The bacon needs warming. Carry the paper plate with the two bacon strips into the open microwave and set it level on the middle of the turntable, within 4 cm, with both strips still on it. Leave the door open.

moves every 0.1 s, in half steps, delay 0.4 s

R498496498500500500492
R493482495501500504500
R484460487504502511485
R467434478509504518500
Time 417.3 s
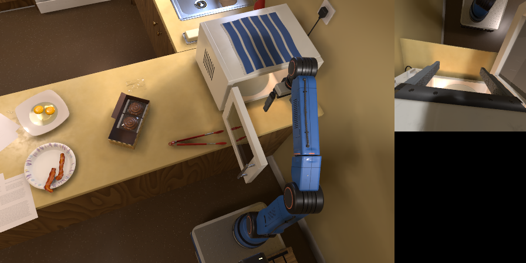C565 R615792427500600500407501464128

R450416469512504524479
R435408463511504528500
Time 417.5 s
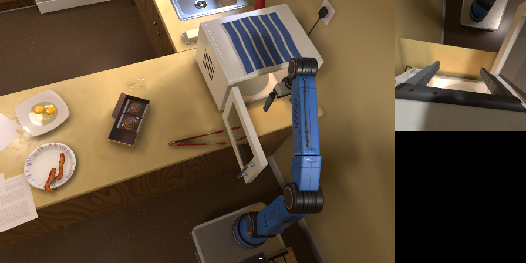C565 R615791427499600501407500464128

R426412457509504528492
R416422455508502526500
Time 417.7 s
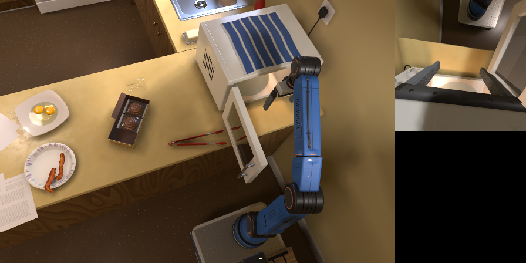C565 R612785425493600504406495465113

R409430452508502526492
R403438451506502525500
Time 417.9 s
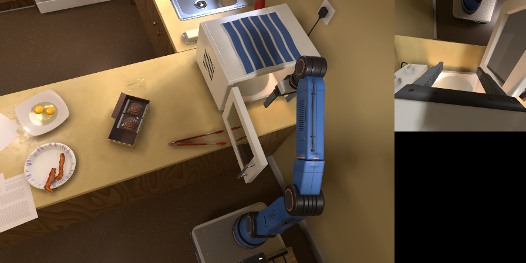C565 R604773421481598509407486466097

R402444447504502525493
R398452446502500527500
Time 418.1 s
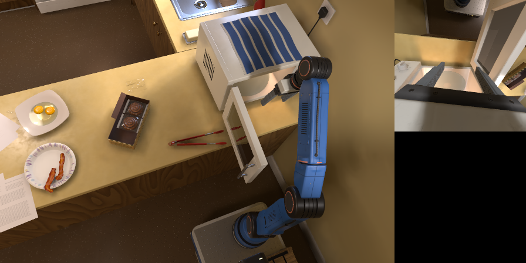C565 R595765416473596512408479466089

R396458446500500526492
R394464445500500526500
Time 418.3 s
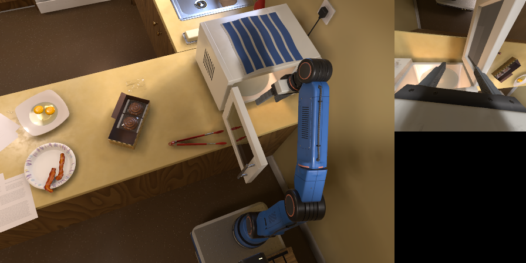C565 R587761413467593515409474467090

R392468445498500526492
R390472445498500526500
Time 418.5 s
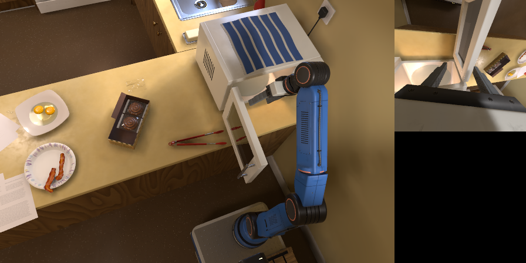C565 R577756408460590516412466467083

R389478447496498526493
R390482443495498528500
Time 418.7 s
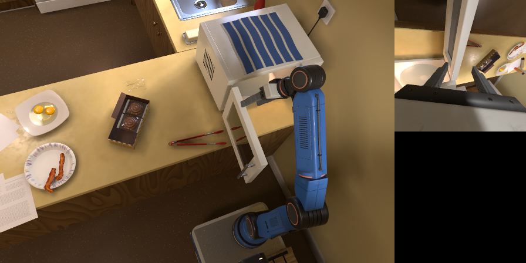C565 R566752403452586516415459467075

R389488447495498528492
R387488446495498528500
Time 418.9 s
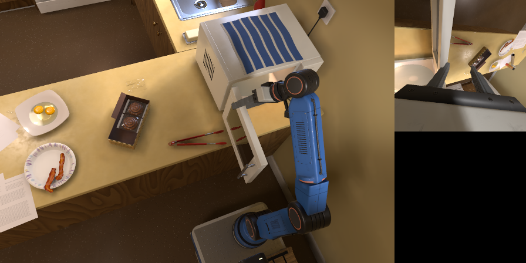C565 R554750398445582515419451468067

R387492448495498528492
R387498448495498528500
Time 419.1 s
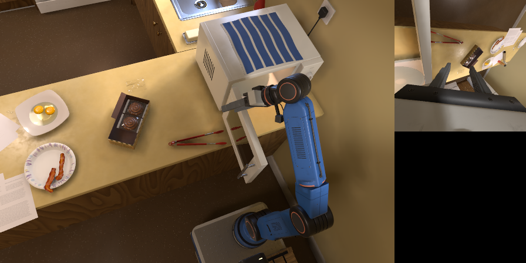C565 R543748392438577514424444468060

R389500447497498528492
R391504447497498528500
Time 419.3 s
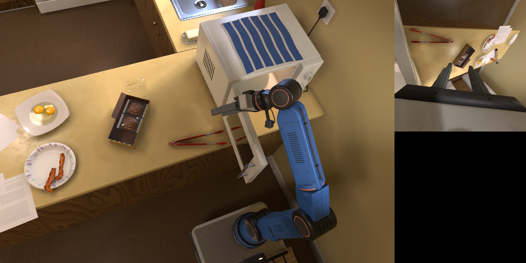C565 R528747386429570512431435469044

R391506447495498528493
R391510447495498528500
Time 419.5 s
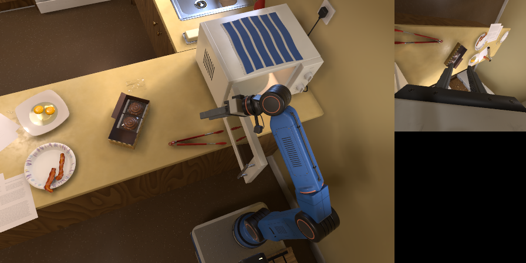C565 R519747382424565511436430469044

R394512445495498528492
R396516444495498528500
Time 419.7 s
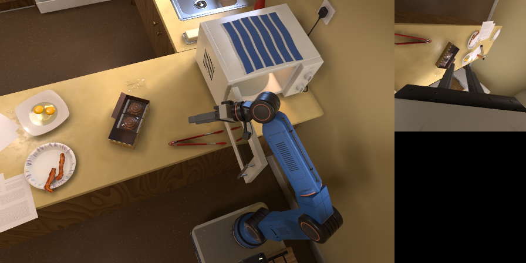C565 R508747377419557510443424469036

R398518442495498528493
R399520440495500528500
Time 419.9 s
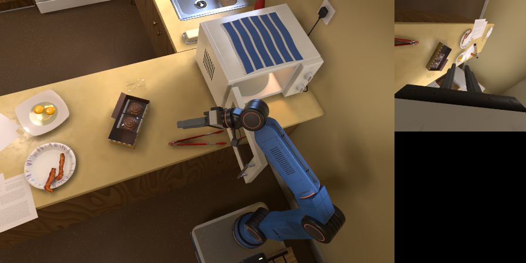C565 R497749373414550509450419470029

R401524441496502526500
R403528441494502525500
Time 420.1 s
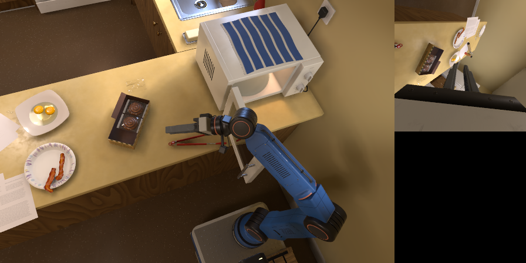C565 R486750367409541507458414471021

R404532441494504523500
R406536444494506521500
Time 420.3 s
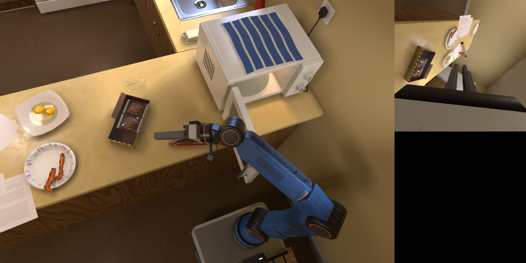C565 R475752362406533507467410473014

R406540444494508521500
R407544448492510521500
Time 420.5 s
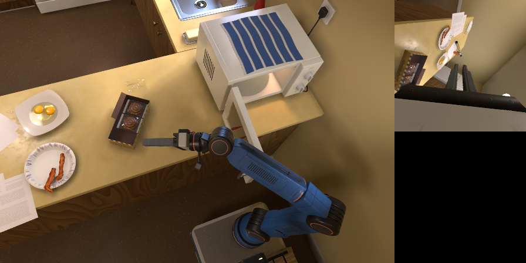C565 R465755356403524507475407475014

R409550450491512517500
R422546456492512513500
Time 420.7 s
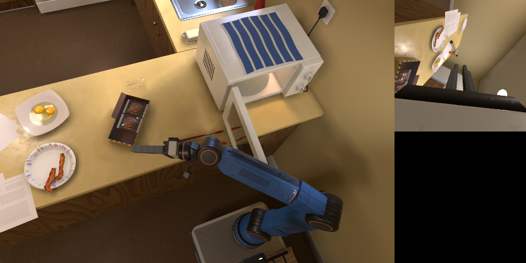C565 R455759351402517509481404477014

R439538465494512509500
R450530473495512507500
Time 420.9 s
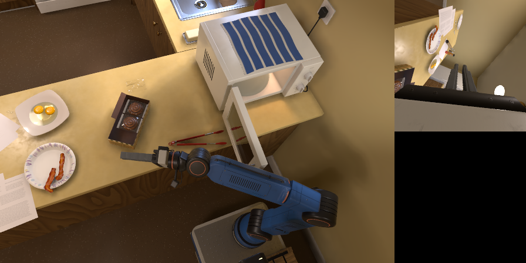C565 R445763346401510512488403480014

R449534475495514505500
R437546475493518505500
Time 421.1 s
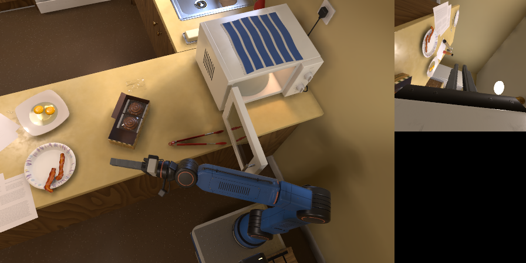C565 R436769342401505516492402484014

R425560475493522505500
R419570474493526503500
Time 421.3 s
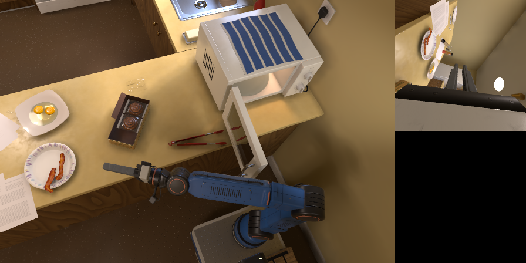C565 R431773340402503521494401486014

R421572474492528501500
R423574477492532501500
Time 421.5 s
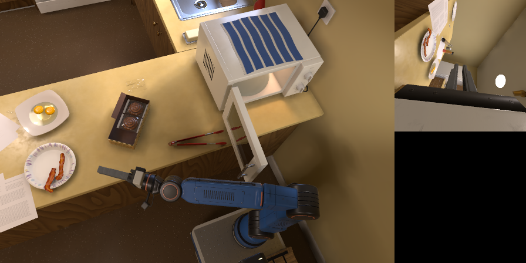C565 R425778338404502527495401489014

R425572477492534499500
R427574473490534496500
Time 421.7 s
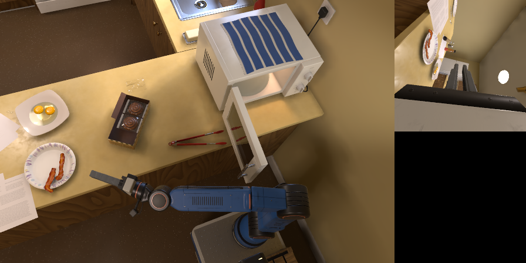C565 R416785335406502535495400492014

R432570472490532496500
R442560472492530497500
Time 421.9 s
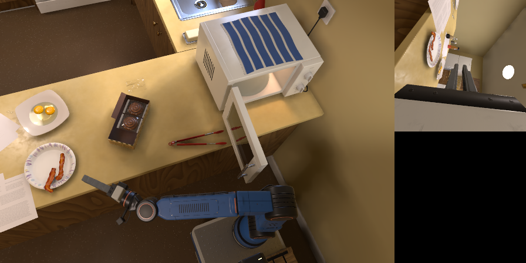C565 R407793333411503546494400496014

R453546476492524497500
R468528482494516499500
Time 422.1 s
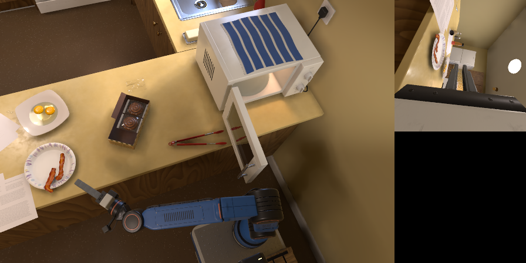C565 R399801331417506556493400500014

R482514489496510499500
R491506492498506500500
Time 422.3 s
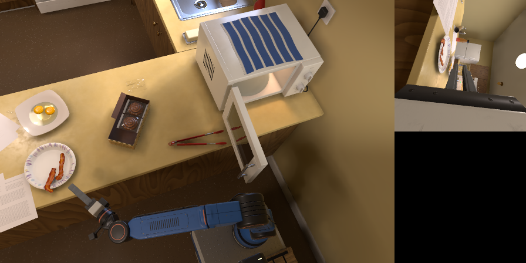C565 R391810328426510566491401505014

R497500495500504502500
hold
